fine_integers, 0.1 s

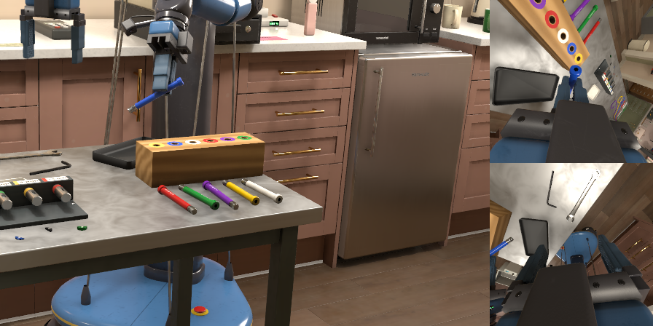R 562 -46 207, 0 0 -100, 0 -100 0, 94. L 540 177 161, 58 11 -81, 81 -12 57, 11. Camera 2024 706 489, -93 -22 -29, -25 97 6
56175,-4640,20681,31413,13,-10,9400,53973,17689,16148,19980,18287,7568,1069

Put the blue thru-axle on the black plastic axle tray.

56162,-4638,20690,31414,12,-4,9400,53296,17077,15448,18606,19705,6455,3
